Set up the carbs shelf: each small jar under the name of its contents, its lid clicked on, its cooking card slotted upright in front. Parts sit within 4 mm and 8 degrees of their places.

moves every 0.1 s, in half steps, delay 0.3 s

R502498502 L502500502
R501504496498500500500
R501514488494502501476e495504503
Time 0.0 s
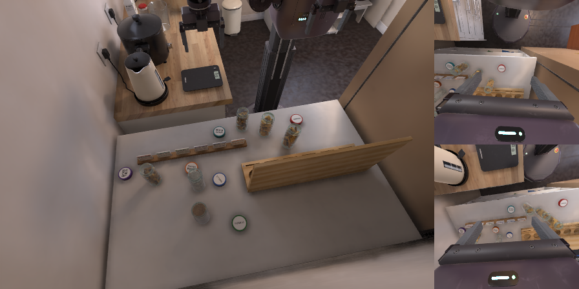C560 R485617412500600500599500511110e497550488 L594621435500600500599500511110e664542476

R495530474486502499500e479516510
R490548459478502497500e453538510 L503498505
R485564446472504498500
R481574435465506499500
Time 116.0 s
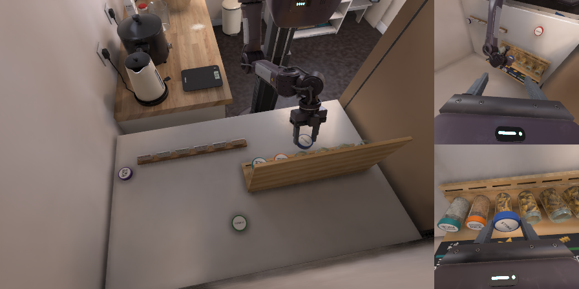C560 R579674348507588454599501516058e534657444 L608583419460576450582554517080e704552474

R538508484
R515504495
hold
hold
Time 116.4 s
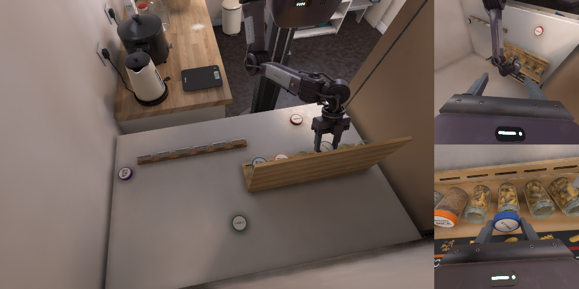C560 R595676341507589454599501517058e537650433 L608584419460576450582554517080e704552475

hold
hold
hold
R496498501
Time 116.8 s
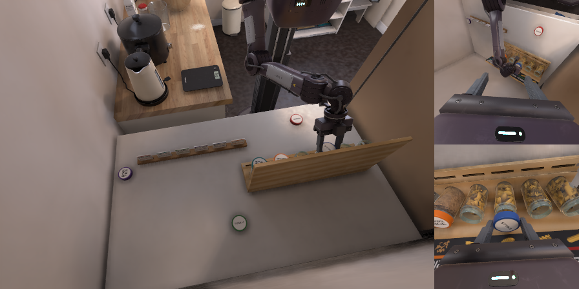C560 R596676340508588454599500517058e538649432 L608583419460576450582554517080e704552475

hold
hold
hold
R498506502
R498514500e492492490
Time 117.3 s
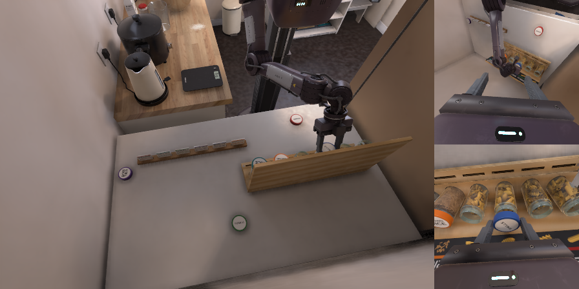C560 R596676340508588454599500517058e537649432 L608583419460576450582555517080e704552475

R498518500
R498520502
R498518502
R498516502
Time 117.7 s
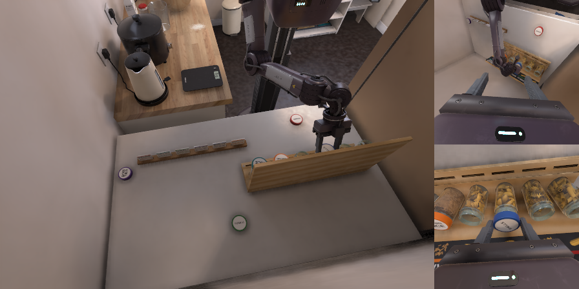C560 R596679340508588454599500517058e536648431 L608583419460576450582555517080e704552475

R497518503
R494524507
R494534507
R494542507
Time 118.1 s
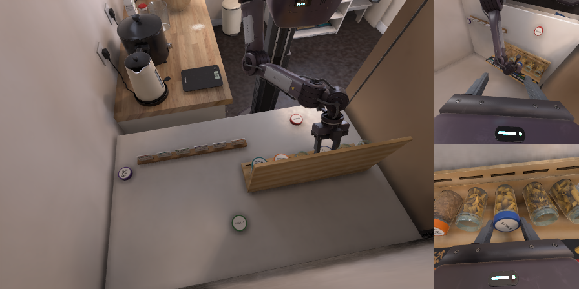C560 R596682340508588454599500517058e535648431 L608583419460576450582554517080e704552475

R494544507
R494538507
R495510503
R498492500
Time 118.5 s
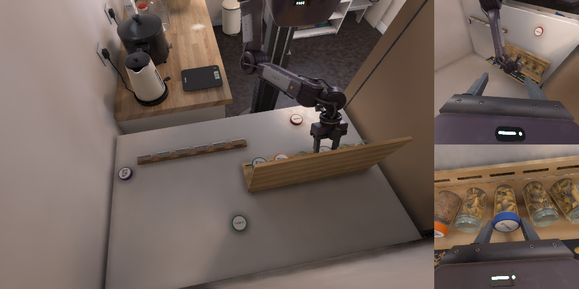C560 R596684340509587451599499517059e533648431 L607583420460576449582555517080e704552474

R498490500
hold
R499490506
hold
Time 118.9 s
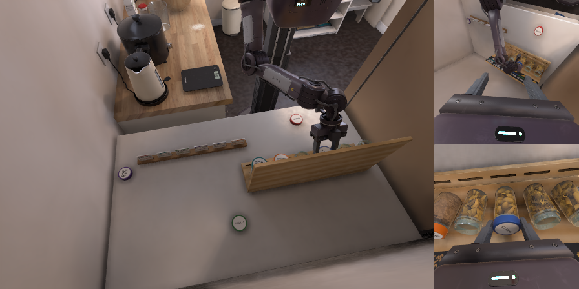C560 R596684340508588454599500517058e534649431 L608584418460576450582554517080e704552474

hold
hold
hold
hold
